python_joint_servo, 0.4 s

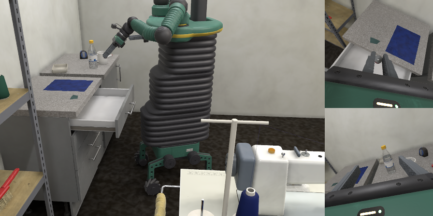R joints 112 82 0 130 78 78 -24, 256 -387 1040, 99 -10 -7, -10 -99 -12, 110. L joints 64 110 77 139 26 -83 72, 503 136 1050, 68 -5 -73, -7 -100 0, 21. Torso joints 834. Base. Camera 669 2082 1557, -24 -88 -41, -97 26 1
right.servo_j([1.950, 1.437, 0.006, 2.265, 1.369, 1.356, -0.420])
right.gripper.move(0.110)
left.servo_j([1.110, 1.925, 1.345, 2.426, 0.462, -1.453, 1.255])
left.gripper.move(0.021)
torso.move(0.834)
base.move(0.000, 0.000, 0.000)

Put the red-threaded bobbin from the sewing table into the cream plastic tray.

right.servo_j([1.952, 1.438, 0.004, 2.270, 1.367, 1.356, -0.428])
left.servo_j([1.120, 1.924, 1.342, 2.429, 0.461, -1.445, 1.252])
left.gripper.move(0.000)
base.move(-0.012, -0.118, -0.185)
